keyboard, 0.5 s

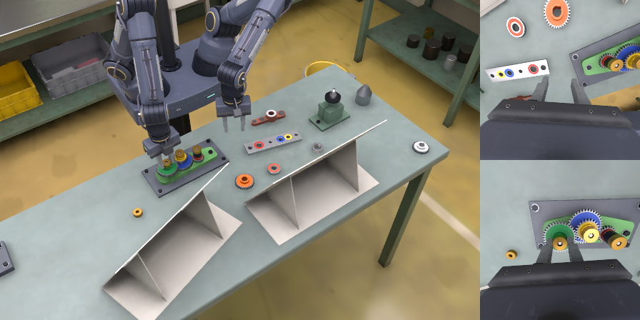R -278 1158 1010, 0 100 0, 80 0 61, 29. L -51 1108 1116, 0 100 0, -100 0 -9, 45. Base. Camera 2091, -2 75 66, 100 3 0

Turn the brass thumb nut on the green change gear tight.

R> e9 z16
